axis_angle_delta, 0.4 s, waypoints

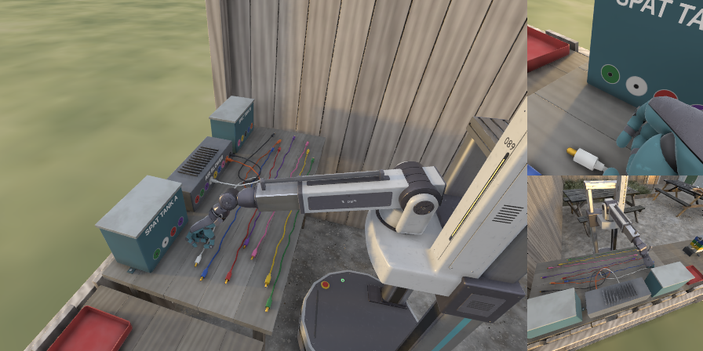R 733 163 39, -8 40 -91, 100 4 -7, 11, tips 17 27 104, 18 68 105, 6 36 86, -9 31 78, -18 32 70. Base. Camera 382 748 902, 15 -77 -62, -98 -21 2

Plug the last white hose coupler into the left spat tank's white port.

position: 0.1 2.5 -3.2; rotation: -0.16 -0.24 0.96 0.4; gripper: 1.0; thumb: 0.0 0.1 0.0; index: 0.0 0.0 0.0; middle: 0.0 0.0 0.0; ring: 0.0 0.0 -0.1; little: 0.0 0.0 0.0
base: 0.0 0.0 0.0
